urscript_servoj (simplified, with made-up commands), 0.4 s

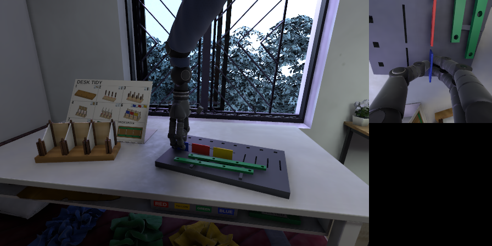R joints 98 43 -121 91 -66 6 -41, 803 -362 51, -3 -1 -100, -100 4 3, 0, tips 0 -11 177, 15 11 178, -15 11 179. Torso joints 728. Base. Camera 147 -626 367, 89 34 -31, 36 -93 1
servoj([1.7060, 0.7498, -2.1061, 1.5815, -1.1544, 0.1072, -0.7111])
rq_move(255)
set_thumb([0.000, -0.011, 0.177])
set_index([0.015, 0.011, 0.178])
set_middle([-0.015, 0.011, 0.179])
set_torso([0.728])
set_base([0.000, 0.000, 0.0000])

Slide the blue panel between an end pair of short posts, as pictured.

servoj([1.7513, 0.7530, -2.1179, 1.6052, -1.1712, 0.1304, -0.6964])
set_thumb([0.000, -0.006, 0.175])
set_index([0.015, 0.007, 0.177])
set_middle([-0.015, 0.007, 0.176])
set_torso([0.727])
set_base([0.000, 0.000, 0.0004])
